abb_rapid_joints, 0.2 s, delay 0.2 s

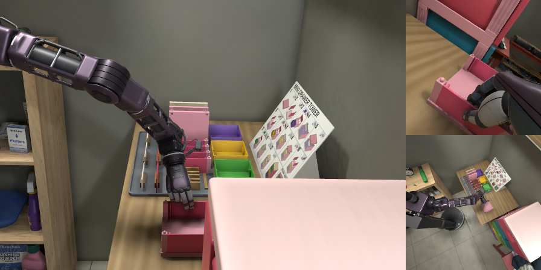R joints 68 62 -120 63 66 -70 160, 356 -577 838, 11 -20 -97, -71 -70 7, 1, tips 13 31 105, 20 45 105, 6 44 106, -9 35 48, -18 35 44. Torso joints 756. Base. Camera -454 -1210 1525, 73 54 -42, 61 -79 5
MoveAbsJ [68.2,62.2,-120.0,63.0,65.9,-69.8,159.6], vmax, fine, tool0;
g_MoveTo 0.6;
Set_thumb [12.7,31.5,105.0];
Set_index [19.8,45.4,105.2];
Set_middle [5.9,44.1,106.2];
Set_ring [-8.6,35.2,47.8];
Set_little [-18.1,34.7,43.6];
Set_torso [756.0];
Set_base [0.0,0.0,0.0];

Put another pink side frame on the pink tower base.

MoveAbsJ [71.8,65.5,-119.5,67.9,64.2,-73.3,159.4], vmax, fine, tool0;
g_MoveTo 19.7;
Set_thumb [12.6,23.6,103.8];
Set_index [19.7,55.1,105.1];
Set_middle [5.7,55.2,104.9];
Set_ring [-8.6,34.2,52.9];
Set_little [-18.1,34.7,46.6];
